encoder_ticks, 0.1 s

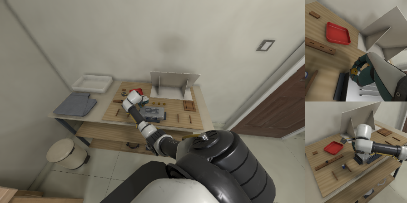R joints 29 3 69 -29 -79 60, 558 -348 80, -1 0 -100, 48 -88 0, 15, tips 17 32 124, 23 64 125, 6 61 124, -10 40 60, -21 39 55. Torso joints 414. Base. Head -39 45. Camera 58 -54 719, 54 -44 -72, -63 -78 0
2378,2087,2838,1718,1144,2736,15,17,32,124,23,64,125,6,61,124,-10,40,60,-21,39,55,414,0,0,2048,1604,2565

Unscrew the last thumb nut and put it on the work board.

2312,2148,2960,1921,1233,2423,0,17,57,114,22,47,119,5,51,120,-10,41,57,-21,39,53,414,0,0,2048,1605,2564
